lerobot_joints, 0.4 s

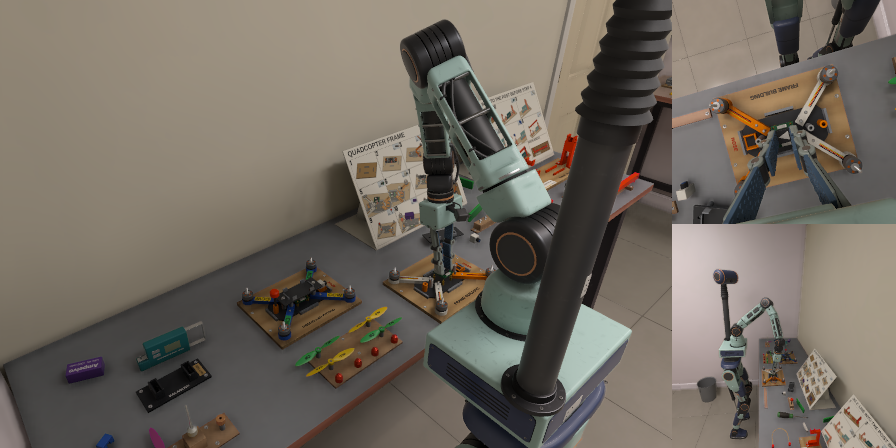R joints 2 43 -32 118 29 36 -54, 349 -205 64, -18 0 -98, 0 100 0, 21. Torso joints 429. Base. Camera -277 664 833, 66 -54 -53, -64 -77 -1
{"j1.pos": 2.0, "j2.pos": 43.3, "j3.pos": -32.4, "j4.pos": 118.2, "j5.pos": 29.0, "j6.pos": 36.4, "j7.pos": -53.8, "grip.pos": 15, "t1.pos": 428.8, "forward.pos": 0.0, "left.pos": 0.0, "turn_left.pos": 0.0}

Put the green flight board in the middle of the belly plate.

{"j1.pos": 2.3, "j2.pos": 43.6, "j3.pos": -31.9, "j4.pos": 118.2, "j5.pos": 29.1, "j6.pos": 35.8, "j7.pos": -53.8, "grip.pos": 12, "t1.pos": 428.8, "forward.pos": 0.0, "left.pos": 0.2, "turn_left.pos": 0.0}
